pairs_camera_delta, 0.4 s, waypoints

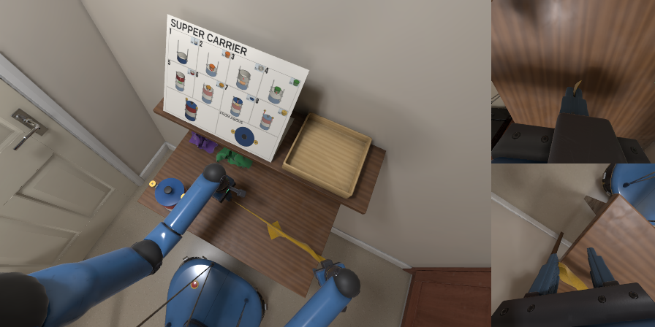R 288 398 891, 2 27 96, -95 31 -7, 47. L -74 140 993, 13 47 88, 59 -75 31, 2. Base. Camera 1037, 2 -40 -92

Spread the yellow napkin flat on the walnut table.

R: position x=+7 y=-1 z=-2 rotation rx=-0.3 ry=+6.4 rz=+16.1 grip=+3 | L: position x=-9 y=-6 z=+2 rotation rx=+0.9 ry=-1.5 rz=+0.2 grip=-2 | base forward=+0 left=+0 turn_left=+0.0
